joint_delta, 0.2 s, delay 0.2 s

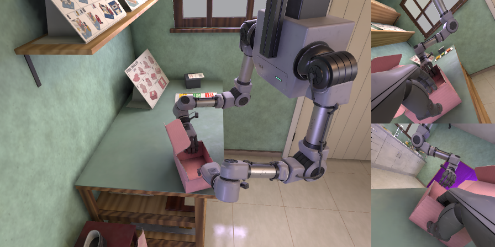R joints -4 9 103 66 -94 -81, 353 -137 836, 0 34 -94, 0 94 34, 18, tips 15 36 122, 22 69 125, 5 70 126, -13 70 122, -33 69 110. L joints -4 6 112 68 -97 -75, 349 108 883, 0 -40 -92, 1 92 -40, 33, tips 15 -24 125, 23 -70 126, 5 -73 126, -13 -70 122, -33 -71 109. Torso joints 532. Base. Camera 615 743 1653, -20 -79 -58, -96 28 -4

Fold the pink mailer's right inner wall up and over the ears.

R503535467592527479482t502516494i499486496m500491497r500497499l501496500 L500496494482497498484t500500500i499505499m500513497r500500500l500500500
